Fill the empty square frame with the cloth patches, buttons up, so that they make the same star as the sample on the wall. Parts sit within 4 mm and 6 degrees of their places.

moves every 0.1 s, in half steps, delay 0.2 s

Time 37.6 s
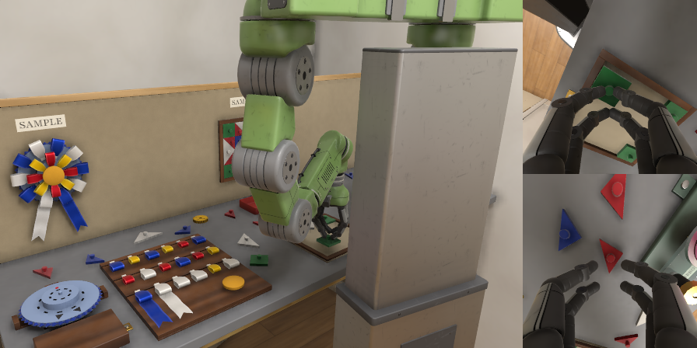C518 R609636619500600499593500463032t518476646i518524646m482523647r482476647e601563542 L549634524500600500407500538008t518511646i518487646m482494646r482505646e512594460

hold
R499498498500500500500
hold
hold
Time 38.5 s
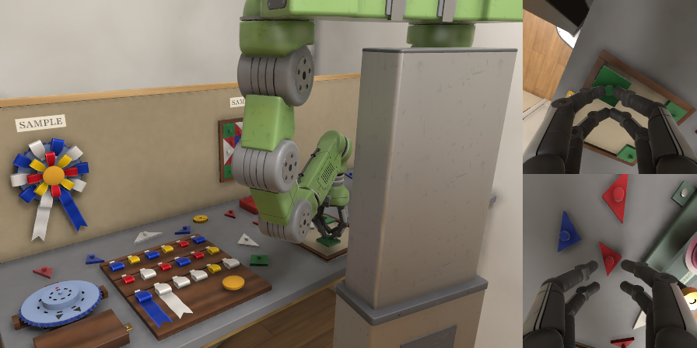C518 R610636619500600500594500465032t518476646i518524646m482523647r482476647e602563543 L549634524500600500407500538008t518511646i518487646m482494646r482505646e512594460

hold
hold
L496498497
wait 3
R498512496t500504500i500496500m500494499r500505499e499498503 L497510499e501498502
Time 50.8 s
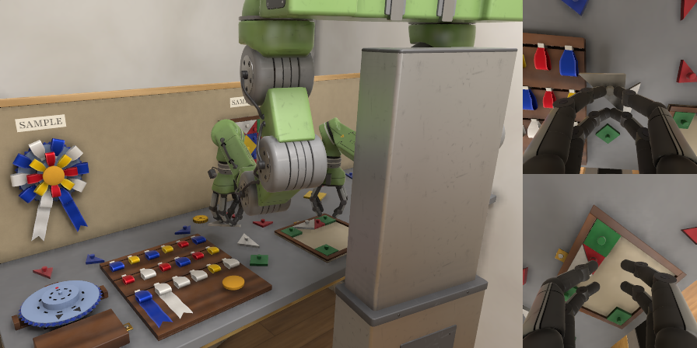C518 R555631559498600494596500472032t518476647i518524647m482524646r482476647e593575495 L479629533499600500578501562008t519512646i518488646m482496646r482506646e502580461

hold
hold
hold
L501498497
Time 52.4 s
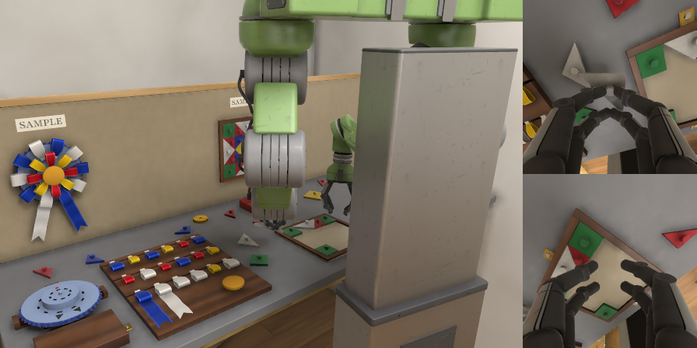C518 R561630559497600491597501474031t518476647i518524647m482524647r482476647e594574494 L511629530498600500598501520008t519512646i518488646m482496646r482507646e506580454

L570512493499530498500
L548510494501520497500
L527506496501510497500
L510502497
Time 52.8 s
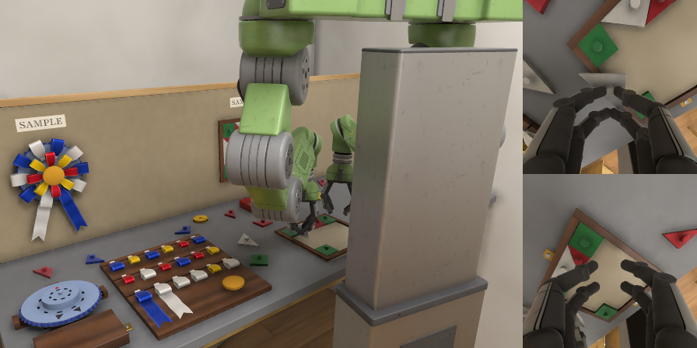C518 R561630559497600491597501474031t518476647i518524647m482524647r482476647e594574494 L529632528499600500600501493008t519512646i518488646m482496646r482506646e508581455

hold
hold
hold
L501500497500502500500
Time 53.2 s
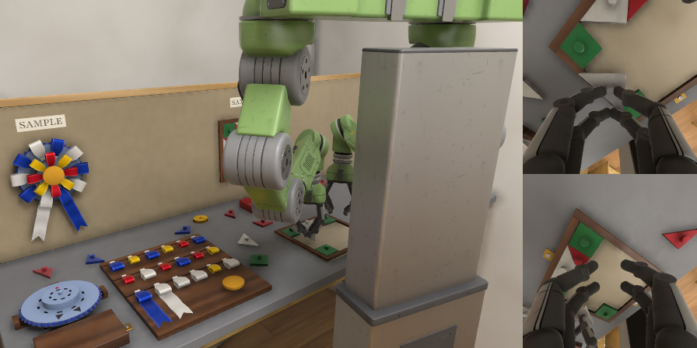C518 R561630559497600491597501474031t518476647i518524647m482524647r482476647e594574494 L533633528500600500599500488008t519512646i518488646m482496646r482507646e508581455

hold
hold
hold
hold
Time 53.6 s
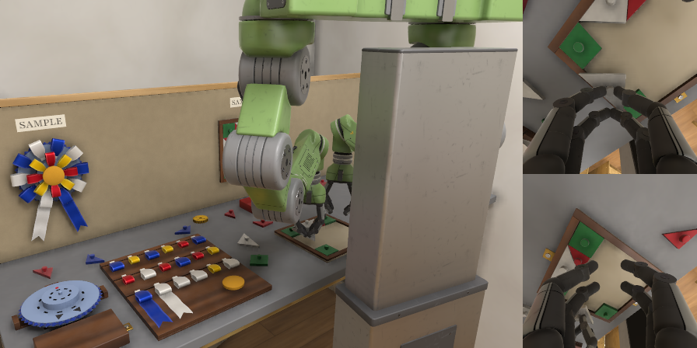C518 R561630559497600491597501474031t518476647i518524647m482524647r482476647e594574494 L533634527500600500599500487008t519512646i518488646m482496646r482506646e508581455

hold
L497500499
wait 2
L501500497
L501510497
L500520500
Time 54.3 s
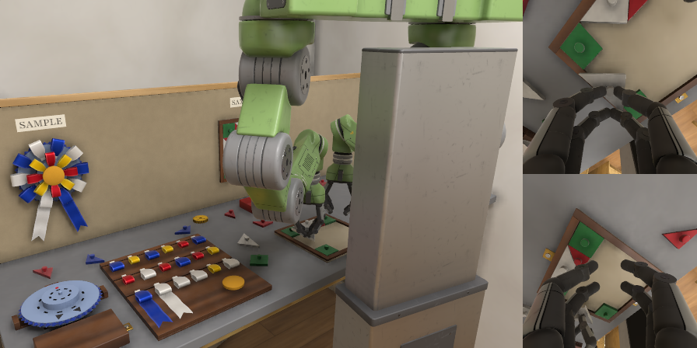C518 R561630559497600491597501474031t518476647i518524647m482524647r482476647e594574494 L533634528500600500599500487008t519512646i518488646m482496646r482506646e508581455

L500524500
L500524500
L500518500
L499512498
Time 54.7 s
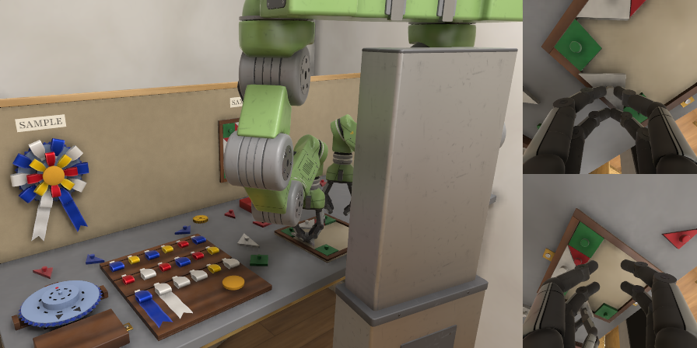C518 R561630559497600491597501474031t518476647i518524647m482524647r482476647e594574494 L533638528500600500599500487008t519512646i518488646m482496646r482506646e508582455

L498508496
hold
L499502494
hold
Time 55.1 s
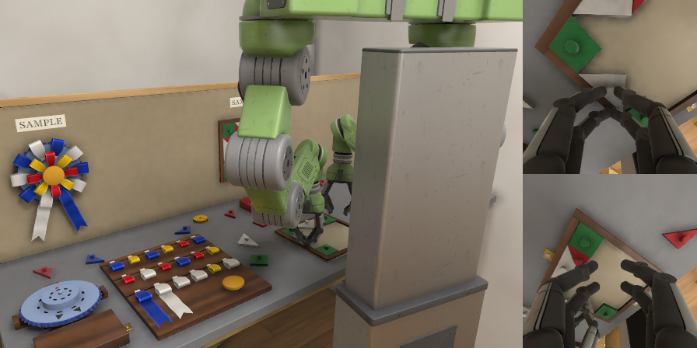C518 R561630559497600491597501474031t518476647i518524647m482524647r482476647e594574494 L533641528500600500599500487008t519512646i518488646m482496646r482506646e508584455

hold
L499500498
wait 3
Lt500494498i500508497m500508497r500492497
Lt500499500i500501500m500501500r500499500
Lt500501500i500499500m500499500r500501500
Lt500502500i500499500m500499500r500501500
Lt500502499i500498499m500498499r500502499
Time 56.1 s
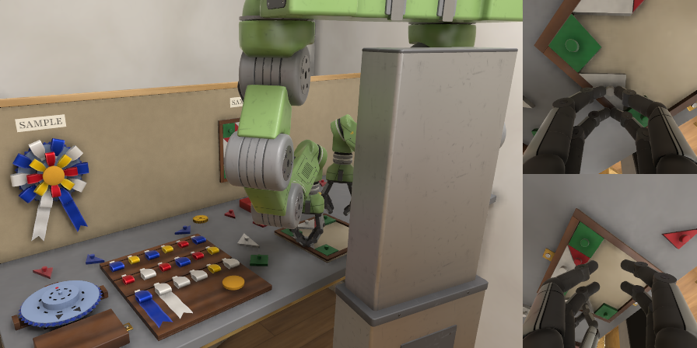C518 R561630559497600491597501474031t518476647i518524647m482524647r482476647e594574494 L533641528500600500599500487011t519513647i518486647m482494646r482508646e508584455

Lt500503500i500497500m500498500r500503500
Lt500509500i500491500m500487500r500511500
Lt500514500i500489500m500484500r500514500
Lt500514500i500489500m500486500r500512500
hold
Lt500498501r500504501
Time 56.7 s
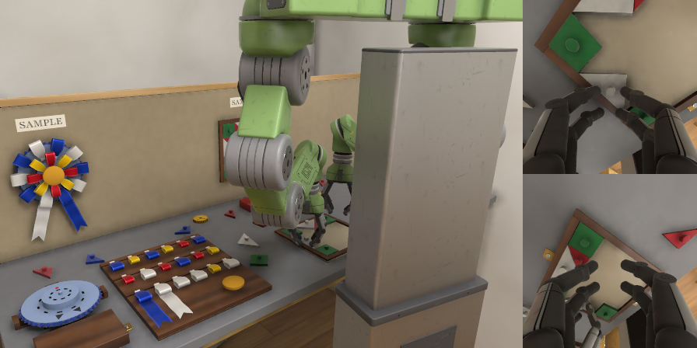C518 R561630559497600491597501474031t518476647i518524647m482524647r482476647e594574494 L532641527500600500599500487031t519525646i518478646m482481646r482519646e508584455

Lr500503501
Lt500495500i500499501
Li500502501
L500494496500498500500i500504500
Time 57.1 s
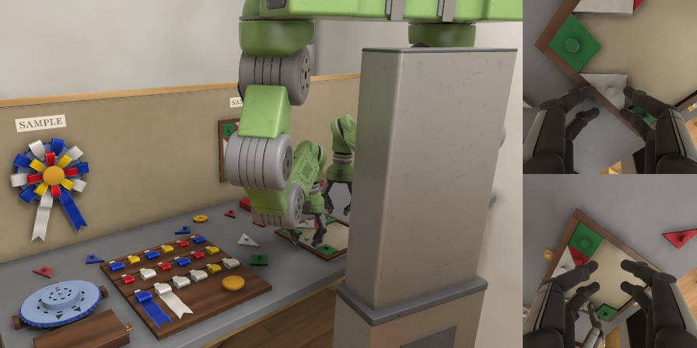C518 R561630559497600491597501474031t518476647i518524647m482524647r482476647e594574494 L532641527500600500599500487037t519526647i518473646m482476646r482523646e508584455

L497484495500494500500r500502501
R497496499 L493472490500482500500r500501500
R490492498500498500500 L485462483500462500500r500499500
R472490498502494499500 L477460476500442500500
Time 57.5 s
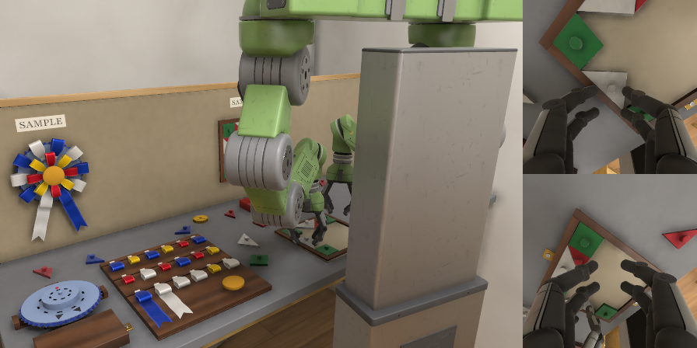C518 R561630559497600491597501474031t518476647i518524647m482524647r482476647e594574494 L532639527500600500600500491033t519524647i518476647m482476646r482525647e508583454

R446490499504490500500 L468468471500426500500
R418494500504486500500 L463482469500414500500
R396500501504482500500 L463494469498410501500
R385506505506480499500 L459500471498410501500
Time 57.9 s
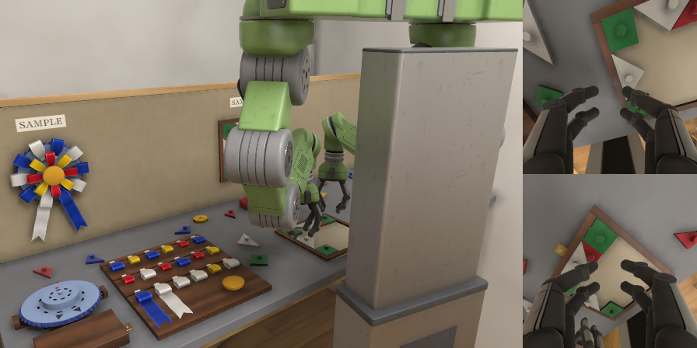C518 R552628559498600492598501480031t518476647i518524647m482524647r482476647e592574496 L526631522500600501593499538032t519524647i518476646m482476646r482524647e506582449

R380510505506480499500 L458506473498410501500
R379516503505478502500 L458508473500410500500
R382518504506478504500 L457510474501410502500
R393518503506482504500 L455512475499410503500
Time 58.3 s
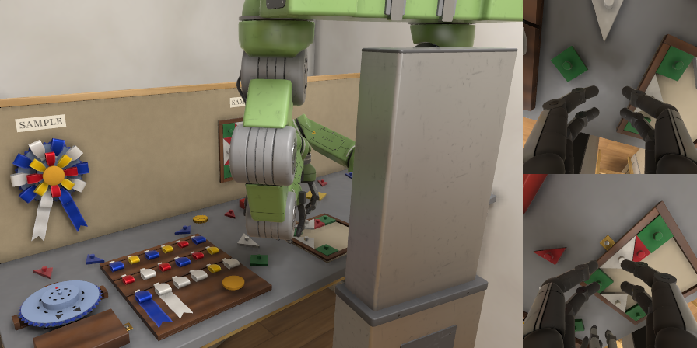C518 R527630560501600496600499495031t518476647i518524647m482524647r482476647e581574506 L517632516500600500547500588032t519524647i518476646m482476646r482524647e505584442

R408518502505484502500 L453512476498412501500
R434516501505488502500 L456512477500420500500
R465510501504494503500 L462510481500434500500
R487506502502498504500 L474508488498454501500
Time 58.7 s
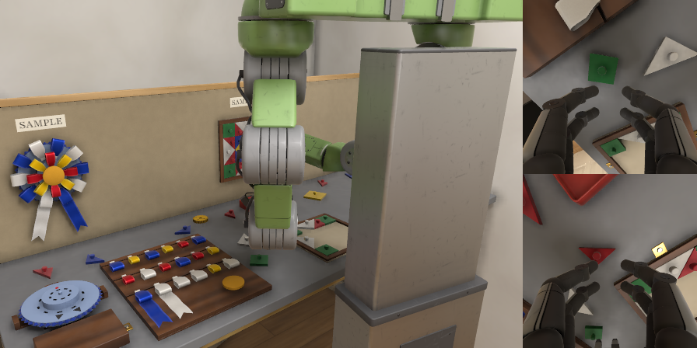C518 R505634561501600499600499509031t518476647i518524647m482524647r482476647e566574513 L507634511500600500482500598032t519524647i518476646m482476646r482524647e505587436

L488506493499474503500
R502500499 L496504497501488502500
hold
L502498499
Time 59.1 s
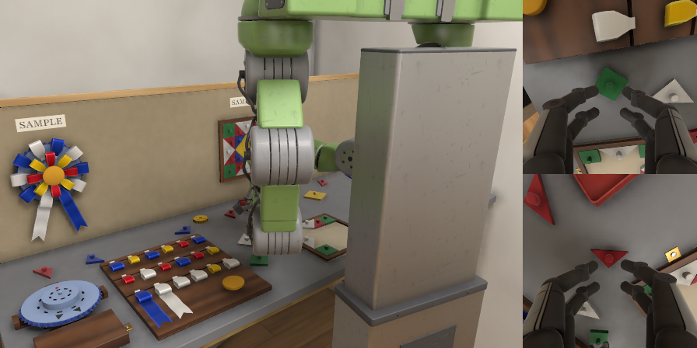C518 R502636562500600500599500510031t518476647i518524647m482524647r482476647e563573514 L502636508500600500453500588032t519524647i518476646m482476646r482524647e507588433

hold
hold
hold
hold
hold
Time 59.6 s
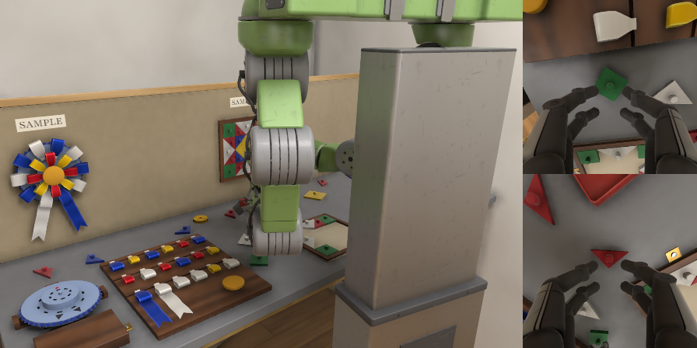C518 R502636562500600500599500510031t518476647i518524647m482524647r482476647e563574514 L502636509500600500453500588032t519524647i518476646m482476646r482524647e507589433

hold
hold
L502500499
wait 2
R502514499t500503500i500497500m500497500r500503500
R500530500t500505500i500495500m500495500r500505500
R500530500t500505500i500495500r500505500
R500520500t500505500i500495500m500495500r500506500
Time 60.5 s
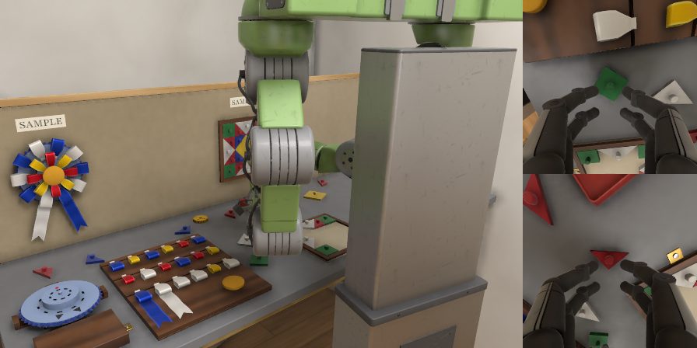C518 R502638562500600500599500510029t518478647i518522647m482523647r482477647e563574514 L502636509500600500453500588032t519524647i518476646m482476646r482524647e507589433

R502508499t500505500i500495500m500495500r500506500
R504502498t500505500i500495500m500495500r500506500
Rt500505500i500495500m500495500r500506500
Rt500505500i500495500m500495500r500506500
